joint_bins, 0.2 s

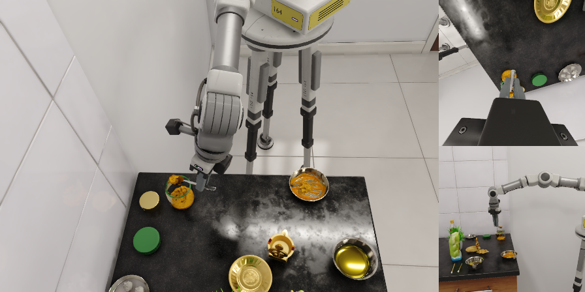R joints -28 74 24 36 -39 75 -62, 623 344 1020, 16 -19 -97, 94 33 9, 7. Torso joints 438. Camera 805 699 1677, -34 -49 -80, -76 65 -8

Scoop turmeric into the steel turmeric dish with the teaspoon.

127 126 127 129 127 130 127 0 128
